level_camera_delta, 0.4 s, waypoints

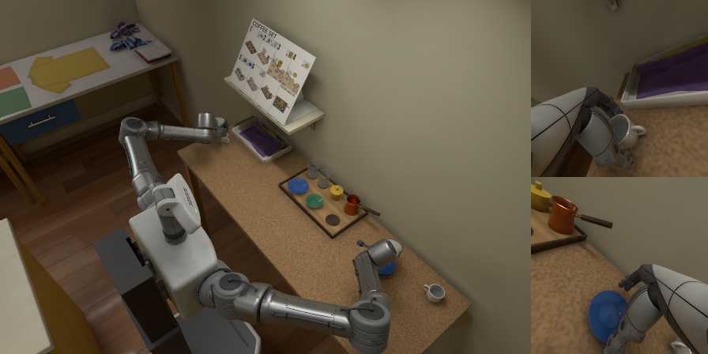R 442 1315 765, 1 100 1, 69 -1 72, 104, tips 9 -10 133, 25 111 135, 7 112 135, -11 44 71. L -241 1320 1501, 2 100 7, -28 7 -96, 67, tips 12 -9 134, 26 -92 135, 7 -92 135, -10 -44 71. Base. Camera 1360, -1 74 68, 100 1 0

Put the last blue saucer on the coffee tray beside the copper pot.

R500510500501500500500t500500500i500501500r500500499 L500500500500500500487t501494500i500508500m500508500r500500500 B500500500
